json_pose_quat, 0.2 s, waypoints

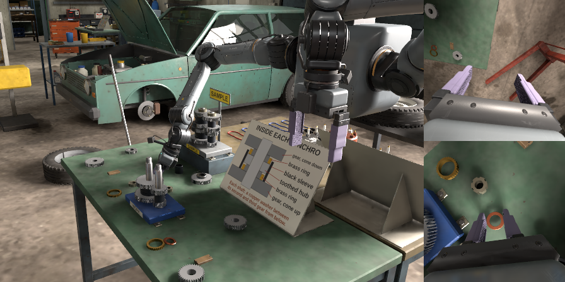R 438 -522 24, 43 -26 -87, -51 -86 0, 38. L 500 344 446, 0 0 -100, 0 100 0, 94. Base. Camera 1099 861 732, -53 -78 -34, -83 56 1
{"right": {"position": [0.438, -0.522, 0.024], "rotation": [0.071, 0.931, -0.256, 0.249], "gripper": 0.038}, "left": {"position": [0.500, 0.344, 0.446], "rotation": [0.000, 0.000, 1.000, 0.000], "gripper": 0.094}, "base": [0.000, 0.000, 0.000]}

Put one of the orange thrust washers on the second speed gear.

{"right": {"position": [0.440, -0.521, 0.055], "gripper": 0.000}, "left": {"position": [0.500, 0.343, 0.446]}}
